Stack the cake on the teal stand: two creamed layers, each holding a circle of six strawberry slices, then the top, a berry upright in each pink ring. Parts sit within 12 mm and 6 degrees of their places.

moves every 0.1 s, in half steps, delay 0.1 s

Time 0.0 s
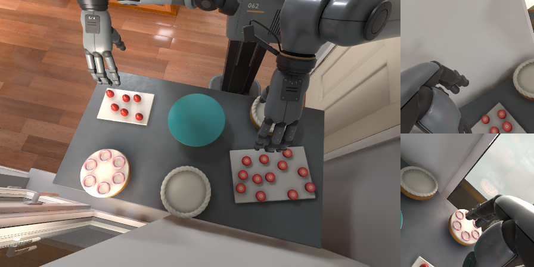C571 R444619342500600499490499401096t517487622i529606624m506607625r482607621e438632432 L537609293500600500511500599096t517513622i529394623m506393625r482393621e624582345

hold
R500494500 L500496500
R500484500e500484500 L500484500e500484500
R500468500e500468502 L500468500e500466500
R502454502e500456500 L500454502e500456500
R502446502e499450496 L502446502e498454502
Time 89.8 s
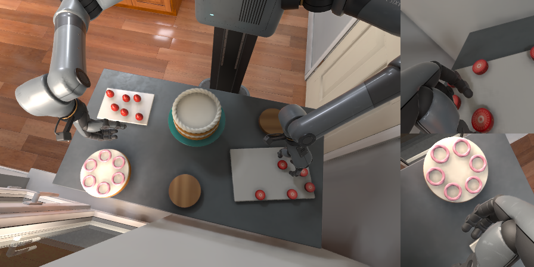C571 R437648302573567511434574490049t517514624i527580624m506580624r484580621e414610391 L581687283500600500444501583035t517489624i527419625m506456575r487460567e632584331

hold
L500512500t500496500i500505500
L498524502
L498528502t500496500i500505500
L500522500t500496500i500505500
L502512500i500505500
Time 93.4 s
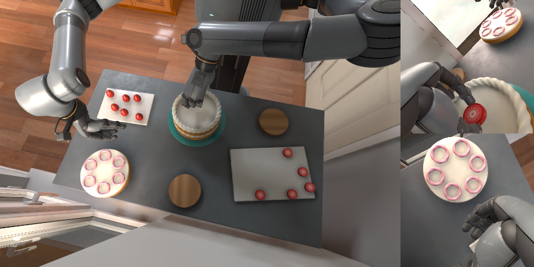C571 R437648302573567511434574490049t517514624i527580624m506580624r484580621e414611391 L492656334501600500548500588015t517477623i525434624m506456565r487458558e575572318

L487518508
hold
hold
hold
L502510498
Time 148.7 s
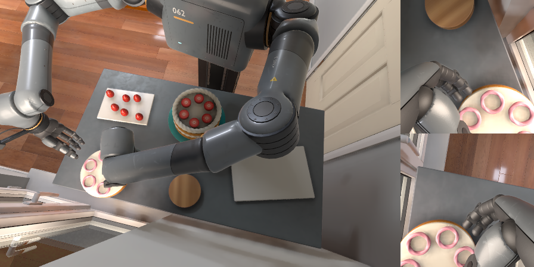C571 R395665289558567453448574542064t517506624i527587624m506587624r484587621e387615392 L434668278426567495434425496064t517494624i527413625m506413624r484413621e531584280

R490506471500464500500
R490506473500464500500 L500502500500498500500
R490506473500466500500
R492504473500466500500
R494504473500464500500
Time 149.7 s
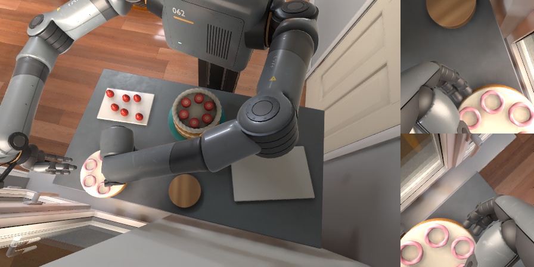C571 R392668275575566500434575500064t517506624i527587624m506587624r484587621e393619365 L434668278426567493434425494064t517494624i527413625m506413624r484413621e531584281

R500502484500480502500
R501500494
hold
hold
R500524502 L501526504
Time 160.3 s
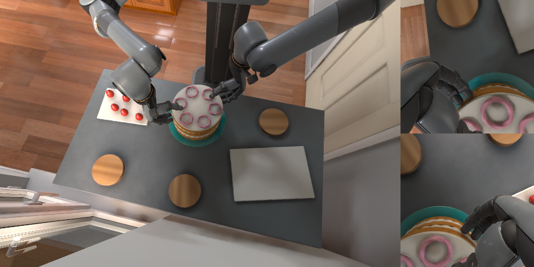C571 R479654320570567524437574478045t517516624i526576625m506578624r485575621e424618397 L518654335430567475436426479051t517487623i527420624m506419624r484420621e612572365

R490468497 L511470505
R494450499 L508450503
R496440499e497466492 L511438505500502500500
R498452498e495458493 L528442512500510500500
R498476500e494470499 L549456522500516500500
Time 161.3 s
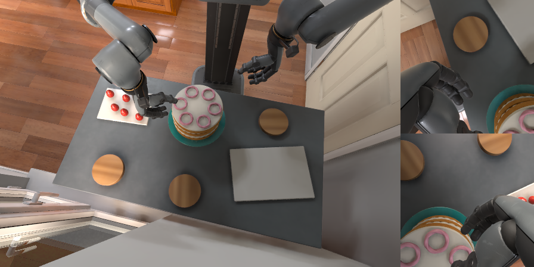C571 R477639319570567524437574478041t517519624i526575625m506576624r485575621e422609395 L544637347426567494434425496051t517487623i527420624m506419624r484420621e639569387

R500492500 L582504535500526498500
R500494500 L569506529502522498500
R500494500 L552504523502518500500
L526502513
hold
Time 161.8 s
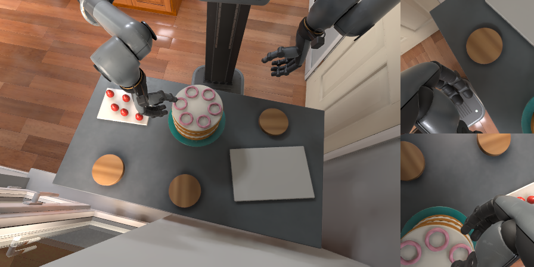C571 R477638319570567524437574478041t517519624i526575625m506576624r485575621e423608395 L560638354426567508434425507051t517487623i527420624m506419624r484420621e650573402

R498500500
hold
hold
hold
Rt500499500i500501500m500499500
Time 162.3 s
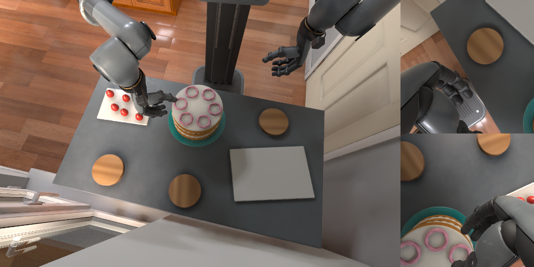C571 R477638319570567524437574478041t517519624i526575625m506576624r485575621e422608395 L560638354426567508434426507051t517487623i527420624m506419624r484420621e650573402

Rt500492501i501509502m500490496r500494498
Rt500481501i502517502m500474478r502479488 L500500500
Rt500474499i502525499m500472463r502468468
Rt500477497i502521497m500480460r502471454
Rt500485497m500492476r500486461
Rm500499488r500497477
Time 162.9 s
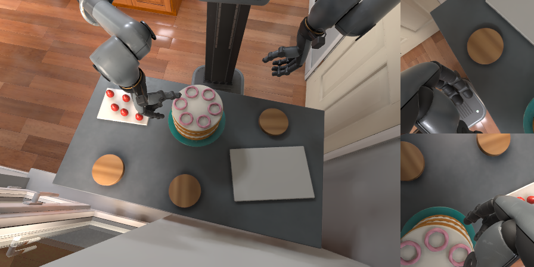C571 R477638319570567524437574478065t516492623i529602625m506545584r487540582e422608395 L560638354426567508434426507051t517487623i527420624m506419624r484420621e650573402

Rm500499494
Ri500501500r500500497
Rt501501500i500497501
R489512506495492505500t501506502i499489502m500500499
R471528512487482512500t500512502i498484501
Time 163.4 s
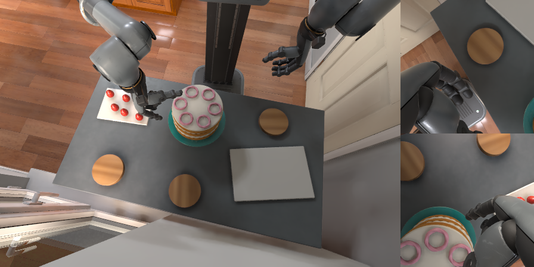C571 R477638319570567524437574477070t517487622i529604624m506544575r487540567e422608396 L560638354426567508434426507051t517487623i527420624m506419624r484420621e650573402

R458538518484476516500t500515501
R456538518482474519500t500512500i499491499
R456540518480472519500t500509500i499490500
R458540518480472519500t500510500i500495500
R458540518482474519500t500506500i500495500
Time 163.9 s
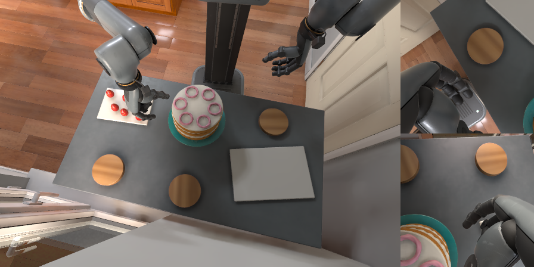C571 R465649324552582526435557451042t517505624i527584625m506544575r487540567e415609406 L560638354426567508434426507051t517487623i527420624m506419624r484420621e650573402

R458542518482474519500
R460544518480474517500t500502500i500498500
R460544520480474517500
R460542520482472519500t500502500i500499500
R460544518482472519500t500501500i500496500r500500499
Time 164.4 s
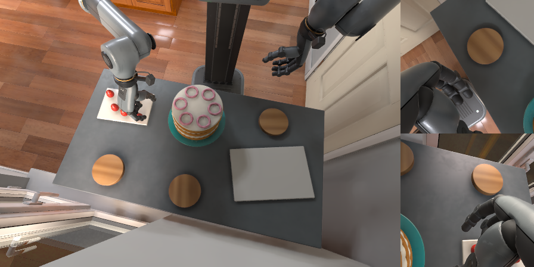C571 R453661328530593521442535426035t517511624i527581625m506544575r487540567e409609420 L560638354426567508434426507051t517487623i527420624m506419624r484420621e650573402

R462546517480474517500t500498500i500499500
R462546519480474517500t499500500i500501500
R462546519480474517500i500502500
R462548517482474519500r500500501
R468550515484476516500t500501500
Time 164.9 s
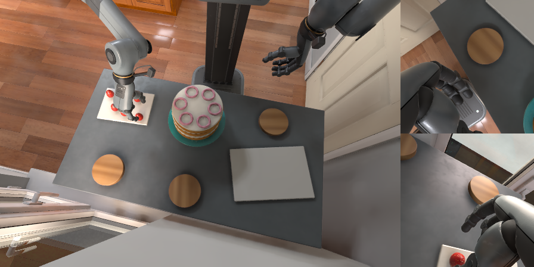C571 R442673332510599509459512409034t516511624i527580625m506544575r487540566e406606432 L560638354426567508434426507051t517487623i527420624m506419624r484420621e650573402

R477550511484478514500
R487538508489486510500
R495516505
hold
hold
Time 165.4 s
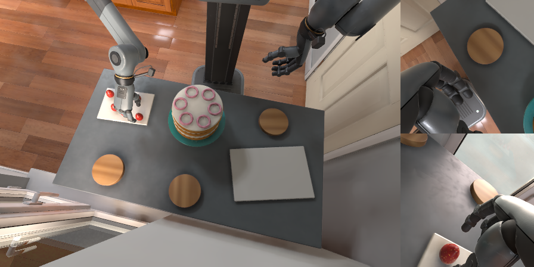C571 R437683334500600500471500404034t516512624i527580625m506544575r487540567e406608436 L560638354426567508434426507051t517487623i527420624m506419624r484420621e650573402

R502512498i500499500
R500526498t500504500i499495500
R500534500e503516492
R500534500t500504500i499495500e503516494
R502528500t500504500i499495500
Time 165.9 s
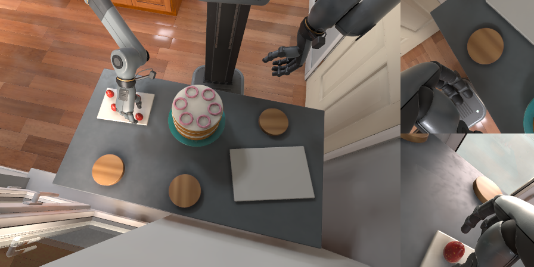C571 R437688334500600500471500404029t516515624i526576625m506544575r487540567e406611435 L560638354426567508434426507051t517487623i527420624m506419624r484420621e650573402

R500524502t500504500i499495500
R500512500t500504500i499495500
Rt500505500i499495500
Rt500505500i499495500
Rt500505500i499495500
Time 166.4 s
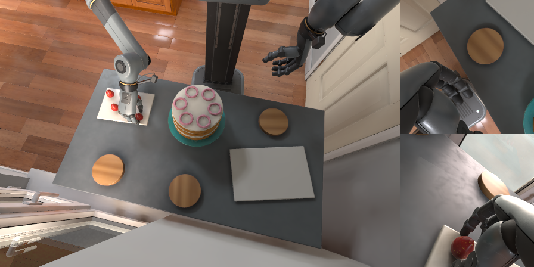C571 R437692334500600500471500404020t517520624i526569625m506544575r487540567e407614435 L560638354426567508434426507051t517487623i527420624m506419624r484420621e650572402

Rt500505500i499495500
Rt501503499i500497499r500500499
Rt501507498i499494498m500500497r500500497
hold
R498500500t501508498i499492498m500500497r500500497
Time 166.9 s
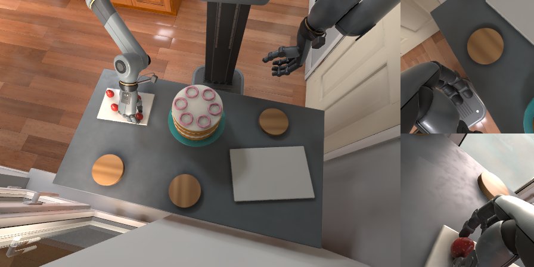C571 R437692334500600500471500404015t516523623i525566625m506544573r487540565e407614435 L560638354426567508434426507051t517487623i527420624m506419624r484420621e650572402

Rm500500497r500500497
R498500500t501507499m500500497r500500497
Rm500500497r500500497
hold
R500500500m500500497r500501497
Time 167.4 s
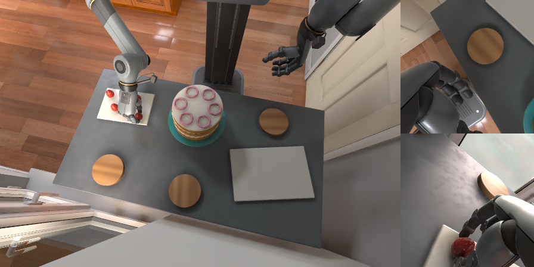C571 R437692334500600500471500404014t516524623i525565625m506544569r487540561e407613435 L560638354426567508434426507051t517487623i527420624m506419624r484420621e650572402

R500486500
R500462500
R500436498500496500500m500501498r500501499
R502412500500492500500
R502398500500492500500
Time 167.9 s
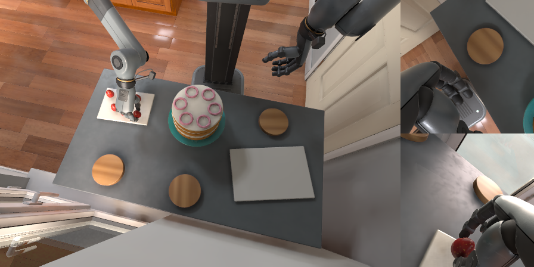C571 R436685334500600500472500404014t516524623i525565625m506544566r487541558e406608436 L560638354426567508434426507051t517487623i527420624m506419624r484420621e650572402

R504394499500490500500
R518398498500490500500
R538406495502490500500
R559420490502490500500
R581442487500490500500
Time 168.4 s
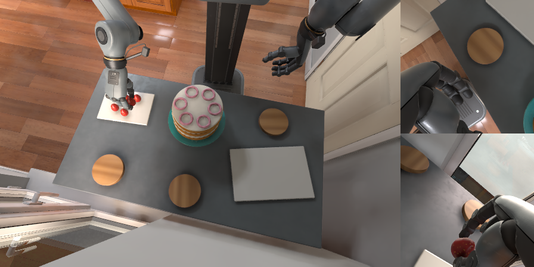C571 R442655333500600500482500402015t516524623i525565625m506545565r487542558e406592437 L560638354426567508434426507051t517487623i527420624m506419624r484420621e650572402

R595460485500490500500e503534447
R601472484500490500500e505542435
R605480486500490500500e514552427
R603486486500490498500
R603488486500490498500
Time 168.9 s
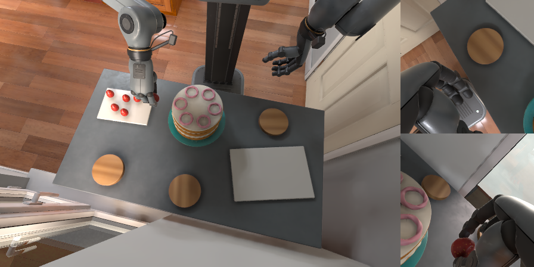C571 R469646330500600500491500400015t516524623i525565625m506545565r487542558e409604419 L560638354426567508434426507051t517487623i527420624m506419624r484420621e650572402

R605492486500490500500
R605494486500490500500
R605498486500490500500
R603502486500490500500e556516424
R599504486500490500500
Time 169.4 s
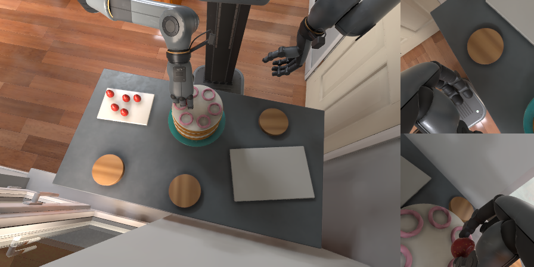C571 R498645326500600501501501400015t516524623i525565625m506545565r487542558e422613396 L560638354426567508433426507051t517487623i527420624m506419624r484420621e650573402

R582512491498492498500
R552522495498494498500
R524522499
R506512499
hold
